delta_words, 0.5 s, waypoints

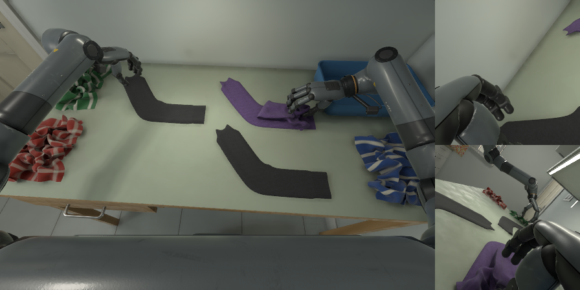R 274 519 428, -42 91 2, -91 -42 2, 47, tips 17 15 124, 26 79 125, 6 79 125, -15 79 121. L -307 489 561, 6 100 8, -50 10 -86, 43, tips 17 -17 123, 26 -76 125, 6 -77 124, -15 -77 121. Base. Head 0 60. Camera 1370, 0 87 50, 100 0 0

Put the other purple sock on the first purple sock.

R left 2 up 45 away 9 tipnear 1 cw 9 tipright 5 close 1t500500500i500500500m500500500r500500500 L right 0 open 1t500500500i500500500m500499500r500501500 B500500500 E500500
